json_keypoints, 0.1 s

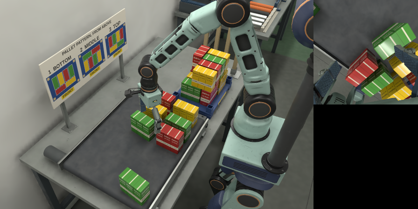R 422 83 171, 0 0 -100, 77 -64 0, 128. Base. Camera 56 843 1065, 29 -66 -69, -91 -41 0
{"arm": {"points": [421.8, 83.1, 291.1, 364.8, 130.0, 171.1, 478.6, 35.9, 171.1]}, "base": [0.0, 0.0, 0.000]}

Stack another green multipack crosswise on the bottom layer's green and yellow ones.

{"arm": {"points": [414.7, 143.5, 283.1, 353.1, 184.1, 163.1, 476.1, 102.4, 163.1]}, "base": [-0.1, -0.1, 0.000]}
